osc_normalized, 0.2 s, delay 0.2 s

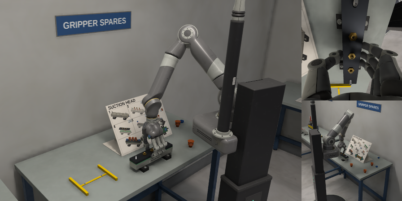R 310 301 921, -4 -2 -100, -96 -27 5, 48, tips 0 -36 175, 30 35 178, 0 35 178, -30 35 177. Base. Camera -958 1033 1799, 81 -46 -37, -48 -88 3

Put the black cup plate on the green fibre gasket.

[0.000, 0.002, -0.003, 0.000, 0.000, 0.000, 0.31, 0.000, -0.067, 0.013, 0.000, 0.051, 0.004, 0.000, 0.047, 0.004, 0.000, 0.050, 0.006, 0.000, 0.000, 0.000]
